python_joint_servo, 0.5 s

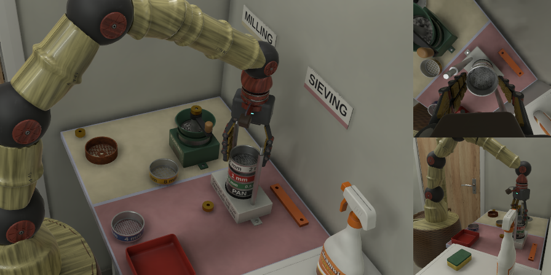R joints -2 11 24 88 0 56 -41, 607 17 153, 0 0 -100, 68 -73 0, 79. Torso joints 122. Camera -75 -809 1088, 43 64 -64, 86 -51 7
arm.servo_j([-0.030, 0.195, 0.427, 1.541, -0.005, 0.979, -0.722])
arm.gripper.move(0.079)
torso.move(0.122)

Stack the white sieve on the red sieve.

arm.servo_j([-0.026, 0.204, 0.436, 1.543, 0.004, 0.959, -0.730])
arm.gripper.move(0.096)
